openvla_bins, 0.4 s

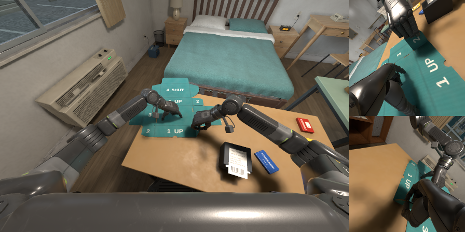R 131 72 631, 0 58 81, -100 -8 6, 0, tips 17 36 106, 19 52 108, 6 43 72, -10 40 66, -21 39 59. L -12 11 722, 1 56 83, -99 14 -8, 73, tips 15 15 122, 15 -104 124, 6 -44 75, -10 -40 66, -21 -39 60. Base. Head 0 54. Camera 1410, 0 -57 -82

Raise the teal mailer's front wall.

126 101 132 113 126 128 1 131 138 120 131 118 118 128 128 124 128 128 125 129 129 126 128 128 128 128 128 128 153 128 128 128 128 128 128 128 128 128 128 128 128 128 128 128 128 128 128 128 128
